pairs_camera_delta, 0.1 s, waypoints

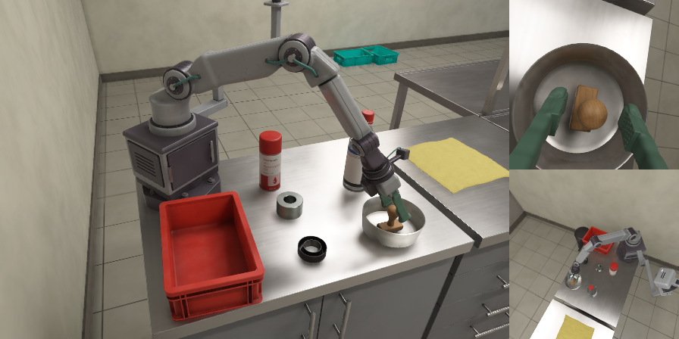R 350 96 915, 49 71 50, 26 43 -87, 57. Camera 1488, -1 -83 -56

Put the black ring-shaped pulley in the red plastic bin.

position x=-44 y=-13 z=-25 rotation rx=+2.5 ry=+3.1 rz=+3.0
